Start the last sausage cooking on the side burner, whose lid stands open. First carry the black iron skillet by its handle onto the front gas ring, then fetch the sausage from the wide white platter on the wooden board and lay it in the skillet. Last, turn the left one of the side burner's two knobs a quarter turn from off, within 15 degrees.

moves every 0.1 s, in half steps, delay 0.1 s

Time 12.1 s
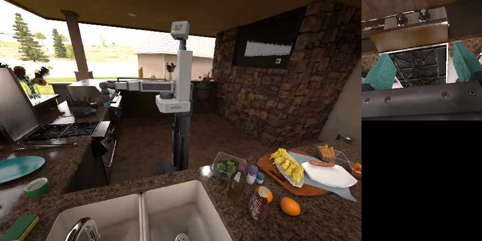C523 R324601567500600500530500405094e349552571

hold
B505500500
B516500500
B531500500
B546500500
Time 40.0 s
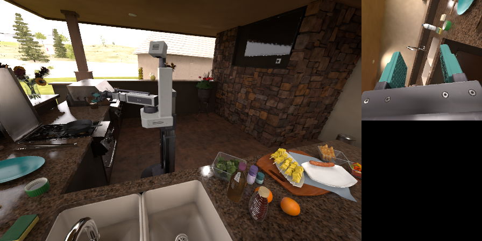C523 R293586569488500401455589505056e322586610

B494500507
B490500511
B486500515
B483500518
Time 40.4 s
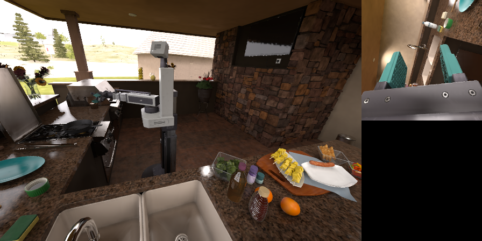C523 R296586566491500400454589504056e324586608

B480501522
B477501525
B473501529
B469503532
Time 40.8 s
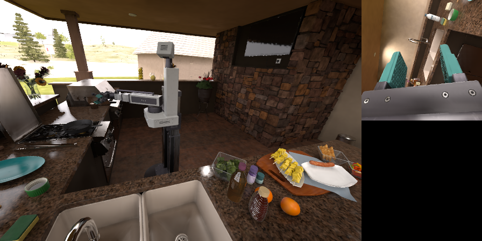C523 R307586558498500400454589501056e333586602

B466504535
B462505538
B458506542
B454508545
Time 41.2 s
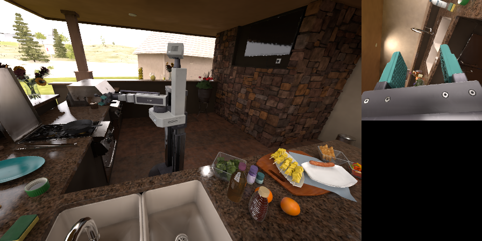C523 R323586549508500400454589496056e342586596

B451511547
B448513550
B445516552
B443519554
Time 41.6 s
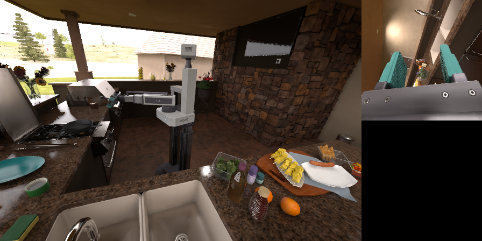C523 R351586536522500402455589490056e362586586

B440522556
B437526559
B437530559
B437533560
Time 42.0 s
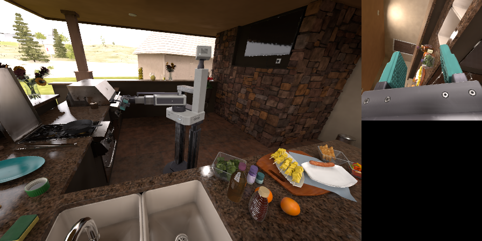C523 R388585523537500407458589483056e390586574

B436537562
B435541564
B436545563
B438548564
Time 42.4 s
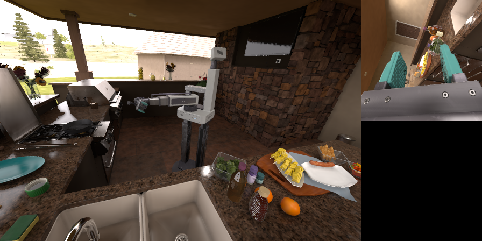C523 R435585511554500416461589475056e426586563

B439551565
B443553564
B446556563
B449558563
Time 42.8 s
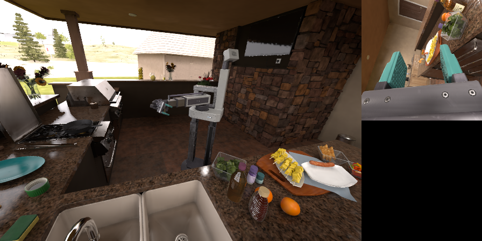C523 R493586502570500429467589468056e480586551

B453559562
B456560562
B460560561
B464560560
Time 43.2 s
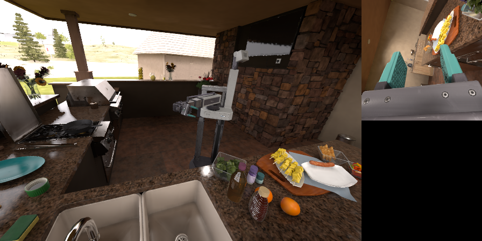C523 R540586499580500441473589463056e513586546

B468559558
B471559557
B476557555
B480553552
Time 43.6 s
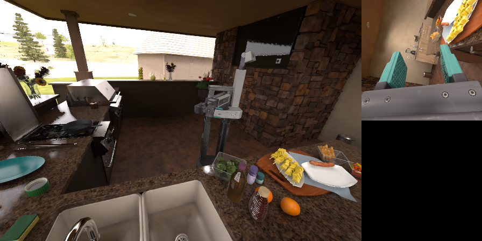C523 R590585499589500455479589459056e556586541

B482551551
B485548548
B488546546
B491541542
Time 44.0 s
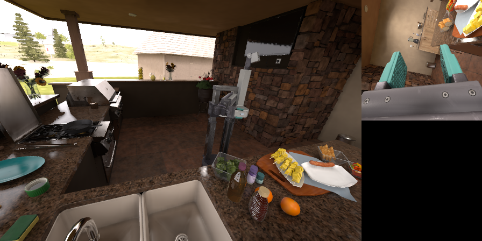C523 R632585502595500468485589457056e594586539

B493539540
B494534536
B495531532
B497527529
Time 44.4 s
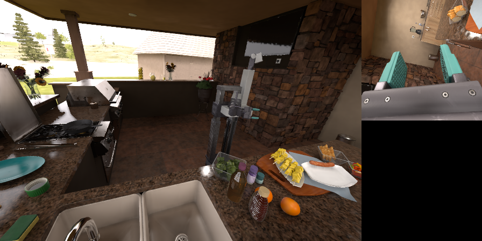C523 R663586505598500479490589455056e622586538

B499524526
B499520523
B499517519
B500514515
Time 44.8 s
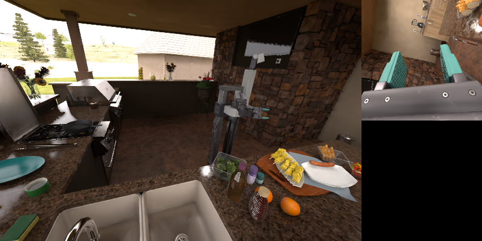C523 R683586508599500486494589455056e641586539

B500510511
B500507508
hold
hold
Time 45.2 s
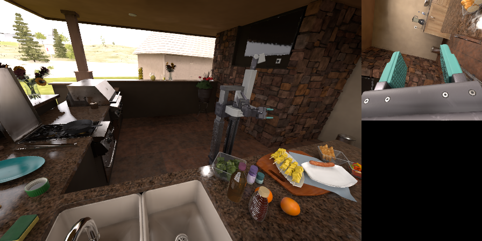C523 R691585510599500489495589454056e650586539

hold
hold
hold
R502498496500502500493
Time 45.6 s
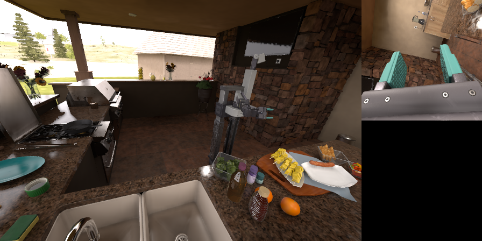C523 R691586510599500489495589454056e650586539

R503492479497508496500
R506484455494514490500
R510472428492524486500
R510464410490530481500
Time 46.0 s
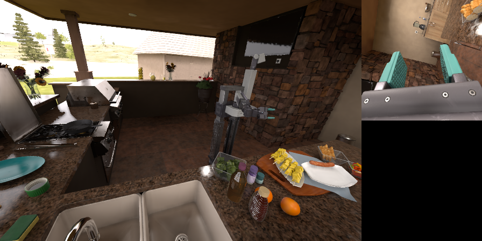C523 R692583502598495481496588452050e651586535

R509460400491536479500
R505460398492538477500
R501460398495540477500
R498462399497540476500
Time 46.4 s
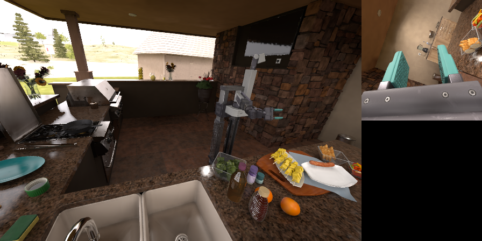C523 R694577486591482463496586449049e655586529

R496466400500540475500
R492470402502540476500
R488476405504540477500
R487480406508540477500
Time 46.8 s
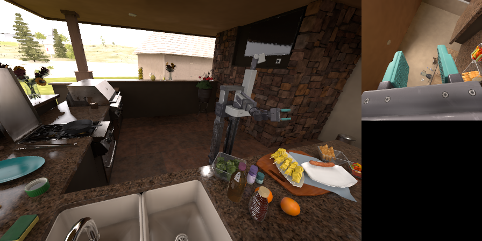C523 R693570464573468439497587450049e662586519

R486488408511538476500
R487494411512538477500
R487502415516538479500
R488508418519536478500
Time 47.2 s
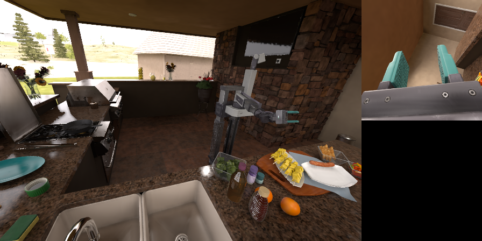C523 R691568449554465424498590457049e667586512

R490516422521534477500
R491522425525534479500
R494532431527532480500
R499538436528530481500
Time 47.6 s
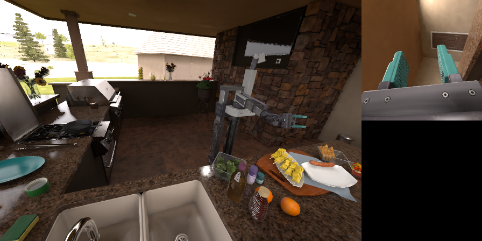C523 R690571434531471409502596470049e675585504

R503546440530528482500
R510550444535526482500
R513556450536524483500
R519560456538522484500
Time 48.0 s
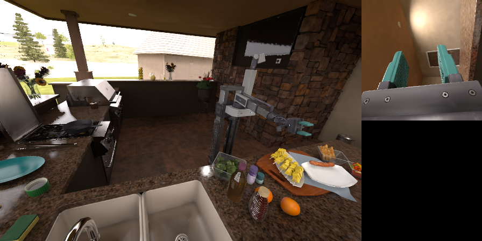C523 R691580423512488401510599489049e683586497

R525566463538518484500
R532568470540516485500
R538570475542514486500
R545570481542512489500
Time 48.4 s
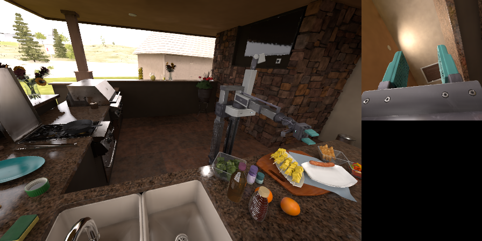C523 R696593415499515401521597515049e695586489

R548572487543508487500
R554570493545506488500
R557570499544504490500
R562568504544502490500
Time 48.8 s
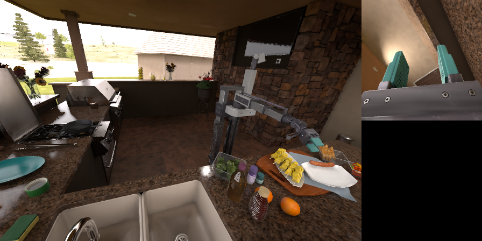C523 R705605414497539408528589537049e702586484

R565566510544500490500
R568562517544498490500
R573558521543496492500
R574554527543496492500
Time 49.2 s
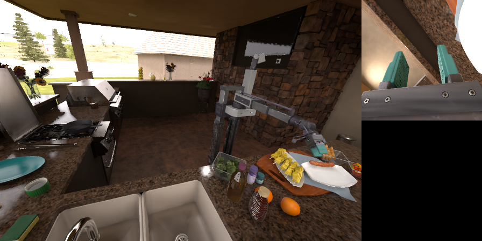C523 R719618417500566425533571562049e714586478

R577550530545494493500
R577546535545492493500
R579542539543488492500
R580538541543488492500
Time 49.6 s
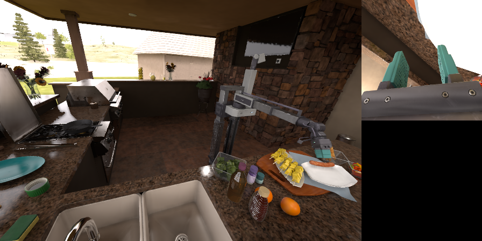C523 R732626423506583444533551579049e722585475

R580532546543486492500
R579526548543486492500
R577520551541484491500
R576514553541484492500
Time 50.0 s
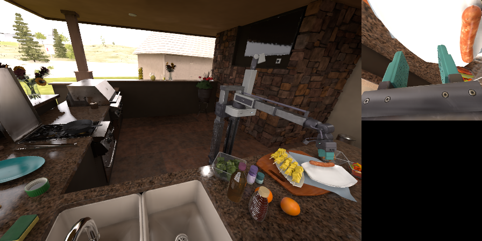C523 R749632433515595473526522594049e735586470

R573508554541482492500
R569504553538482493500
R559502546533484493500
R544498536525488496500
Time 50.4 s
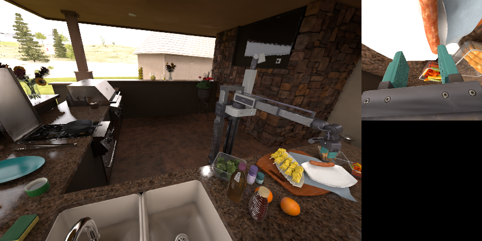C523 R761633442520598496517501599049e742586468

R525498521515492497500
hold
hold
hold
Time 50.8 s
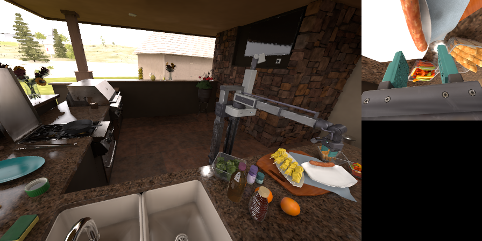C523 R765633446521597506512491599049e746586467

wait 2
R498500495
R497500489
R496500486500502500500
R495500488
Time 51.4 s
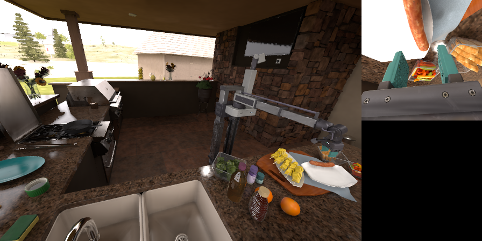C523 R765633445521597506512491599049e746586466

R498500492
hold
hold
hold
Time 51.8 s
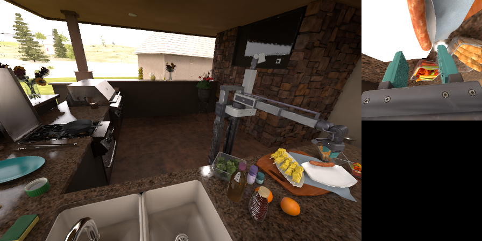C523 R765633443522597506513491599049e746586464

hold
R500508500e499508502
R500524500e499524502
R500542500e499540502
R500556500e501550503
R500566500e504552502
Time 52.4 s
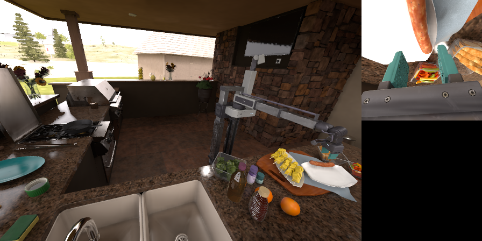C523 R765637443522597506513491599049e746589464

R500564500e504550502
R500562500e501550503
R500562500e501550503
R500562500e499550502
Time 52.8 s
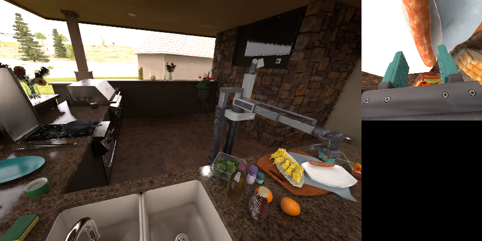C523 R765647443521598506513492599049e746600464

R500556500e499550502
R500544500e497546501
R500526500
hold
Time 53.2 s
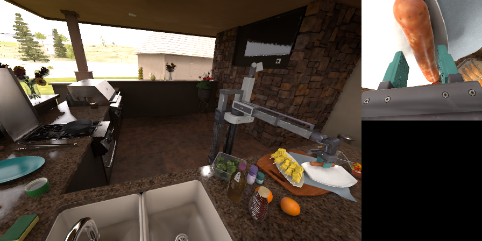C523 R765657443521598506513491599049e746609464

hold
hold
hold
R500500500498500499497
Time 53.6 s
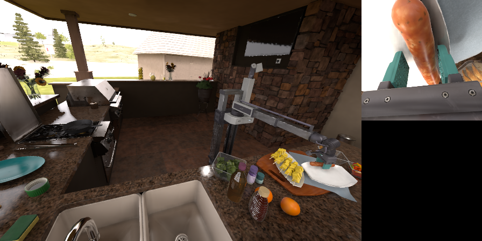C523 R765658443522597506513491599049e746610464

hold
hold
R500500500500500500496
hold
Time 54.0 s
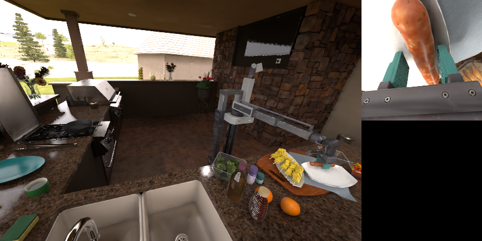C523 R765658444522597506513491599047e746610464

R500500500500500500497
hold
R500500500499500502497
hold
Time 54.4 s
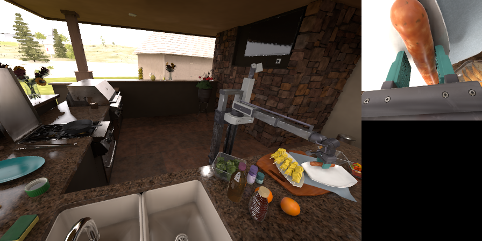C523 R765658444522597506513491599042e746610464

R500500500500500500497
hold
R500500500500500500497
hold
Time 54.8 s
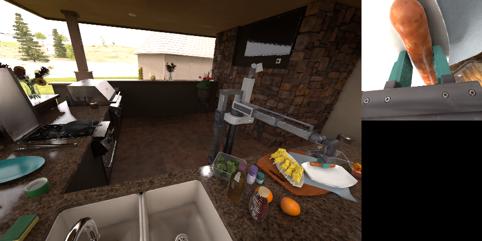C523 R765658444522597506513491599033e746610464

R500500500500500500497
hold
R500500500500500500497
hold
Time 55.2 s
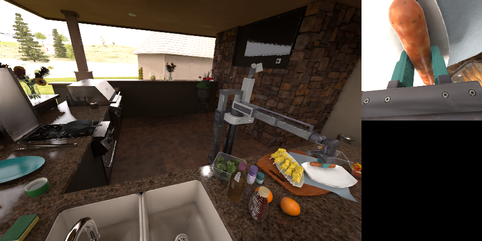C523 R765658444522597506513491599030e746610464

R501500498500500500497
hold
R500500500500500500497
hold
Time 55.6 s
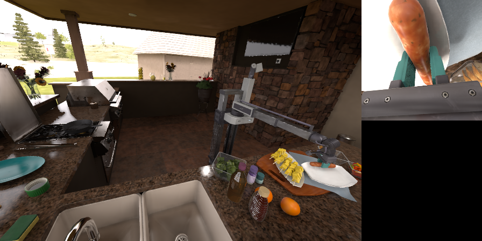C523 R765658443522597506513491599025e746610464

hold
hold
hold
R500496500
R500486500e500486500
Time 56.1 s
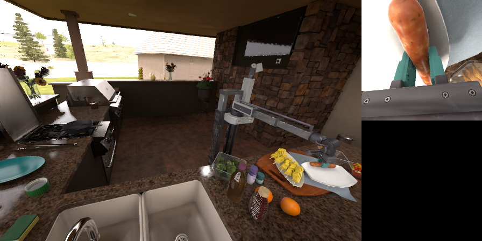C523 R765658444522597506513491599024e746610464

R500470500e500470500
R500454500500500500497e500458500
R500440500500500500496e497450501
R500434500500500500508e496448500
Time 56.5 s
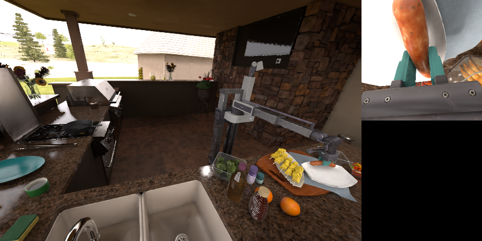C523 R765652444522597506513491599024e746606464

R500434500e496450500
R500436500499500502497e497450501
R500436500e499450502
R500438500e500450500
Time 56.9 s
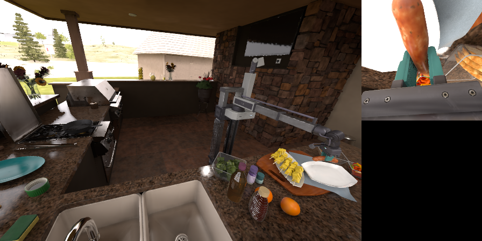C523 R765640444523597506513491599023e745593464

R500436500e500450500
R500438500e500450500
R500444500e502450501
R500458500e502458501
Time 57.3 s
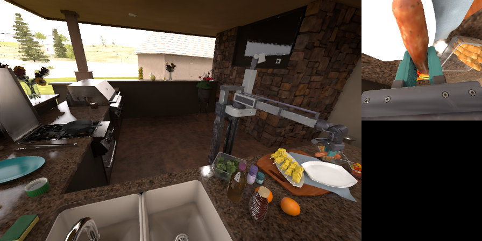C523 R765632444523597506513491599020e745585464

hold
hold
hold
hold
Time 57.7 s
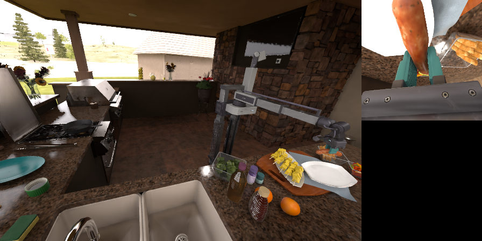C523 R765628443522597506513491599020e746580464

R484500516498498499500
R467500535496498500500
R448500558494496499500
R436498575492496498500
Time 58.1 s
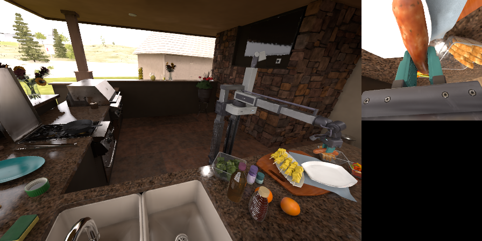C523 R760628449522598504511494599020e741580471

R428500586491494500500
R429500589491494500500
R430500591491494500500
R430500591491494500500
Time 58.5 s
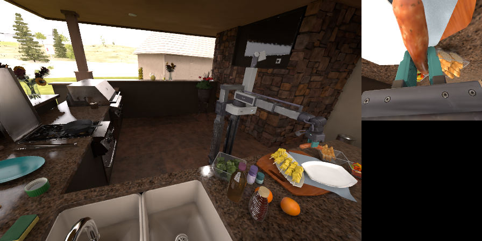C523 R747628463523597499508499600020e731580485

R431500592490494501500
R436500593490494501500
R439500592493494501500
R442500589493494501500
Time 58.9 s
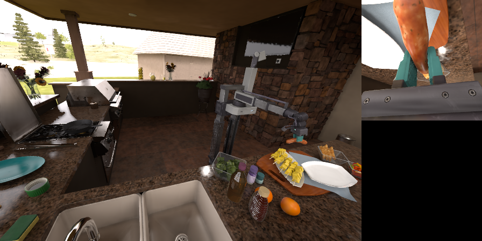C523 R734627481523597493504506600020e718580506

R453500574495494502500
R466500559495496502500
R480500532
hold
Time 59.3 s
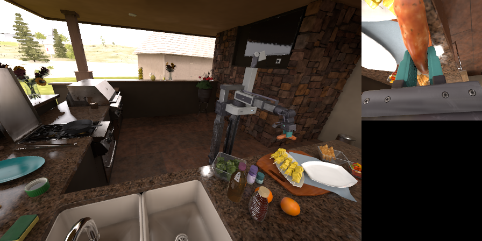C523 R726627494523597490501510599020e710580522

hold
hold
hold
hold
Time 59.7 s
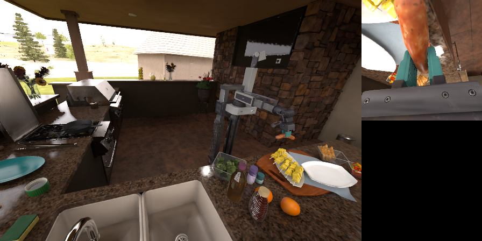C523 R725627495522597490501510599020e709580524

hold
B500499499
B500496495
B500493489
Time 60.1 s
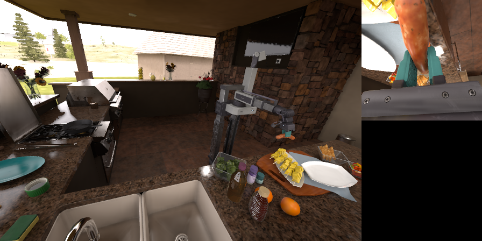C523 R724627495522597490501510599020e708580524

B500489483
B500484478
B500479473
B500475467
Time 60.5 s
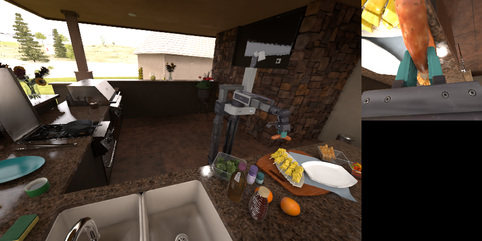C523 R711627491522597489506510599020e699580522

B501472462
B503467457
B505463452
B506458448
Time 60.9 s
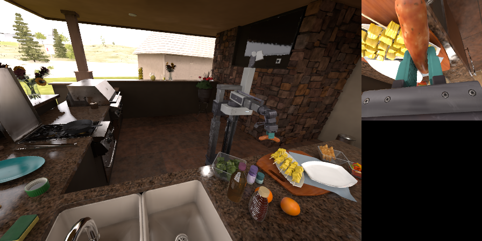C523 R680627484520597486518510598020e673580516

B508454444
B511449440
B514445435
B518443433
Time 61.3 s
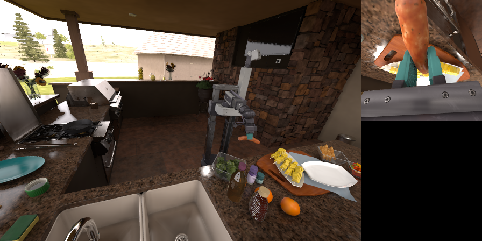C523 R633627477518597483534510594020e633580510

B522440429
B526438427
B531437426
B536436423
